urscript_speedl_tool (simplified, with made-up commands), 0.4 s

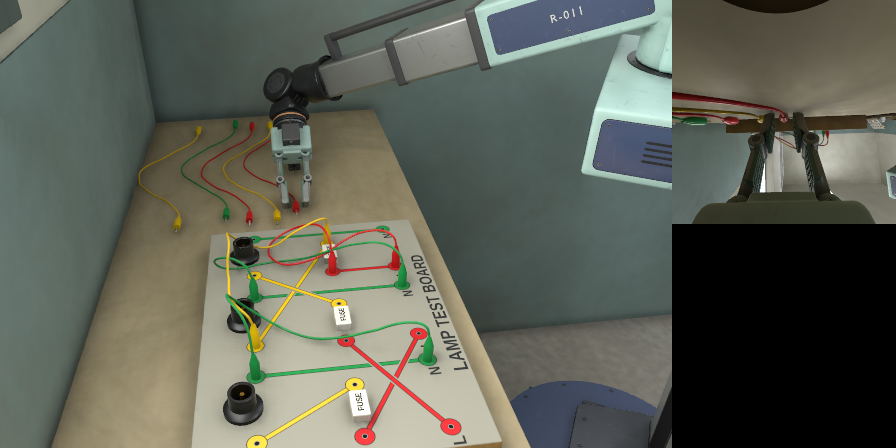R -82 542 948, 8 57 -81, 100 0 10, 23. Base. Camera 528, -1 53 85, 100 2 0

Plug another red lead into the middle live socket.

speedl(in_tool([0.000, -0.001, 0.001, -0.01, 0.00, -0.01]), a=5)
rq_move(255)
set_base([0.000, 0.000, 0.000])
